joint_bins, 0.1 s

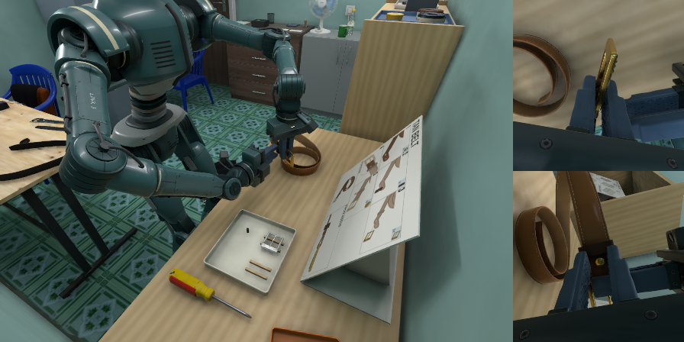R joints 63 45 -109 94 -140 -37 -70, 449 -36 121, 28 96 -1, 0 1 100, 19. L joints 80 4 -92 71 -99 86 25, 487 -34 120, 0 2 -100, -68 -74 -1, 8. Torso joints 435. Base. Camera 650 -655 568, -30 72 -63, 92 38 -1

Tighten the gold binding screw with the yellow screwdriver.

128 135 126 132 128 125 131 116 128 128 128 128 128 128 128 1 128 128 128 128
